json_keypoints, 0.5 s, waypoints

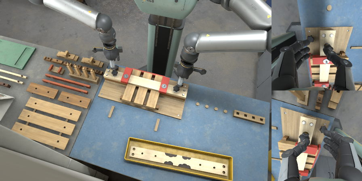R 329 -200 117, -1 0 -100, -94 -33 1, 39, tips 0 -29 145, 23 28 146, 0 27 147, -23 27 146. L 332 174 117, 1 1 -100, 99 -11 1, 40, tips 0 30 145, 23 -27 146, 0 -28 147, -23 -28 146. Base. Camera 898 125 1064, -42 -15 -90, -29 96 -3
{"right": {"points": [330.1, -201.0, 236.5, 356.8, -190.9, 116.3, 301.3, -210.1, 116.7], "thumb": [0.0, -29.1, 144.6], "index": [23.0, 27.6, 146.2], "middle": [0.0, 27.4, 146.8], "ring": [-23.0, 27.2, 146.4]}, "left": {"points": [331.2, 173.4, 236.7, 361.7, 171.1, 116.9, 302.3, 177.4, 116.5], "thumb": [0.0, 29.6, 144.8], "index": [23.0, -27.4, 146.5], "middle": [0.0, -27.8, 146.8], "ring": [-23.0, -27.5, 146.2]}, "base": [0.0, 0.0, 0.000]}

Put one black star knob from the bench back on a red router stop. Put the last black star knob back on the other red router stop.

{"right": {"points": [311.7, -205.9, 237.5, 324.3, -180.1, 117.4, 296.9, -231.6, 117.6], "thumb": [0.0, -28.8, 144.5], "index": [23.0, 27.4, 146.2], "middle": [0.0, 27.6, 146.7], "ring": [-23.0, 26.9, 146.5]}, "left": {"points": [313.7, 179.1, 237.3, 334.8, 201.8, 117.7, 295.2, 157.9, 117.0], "thumb": [0.0, 29.5, 145.0], "index": [23.0, -28.0, 146.5], "middle": [0.0, -28.0, 146.8], "ring": [-23.0, -27.4, 146.2]}, "base": [0.1, 0.1, 0.000]}
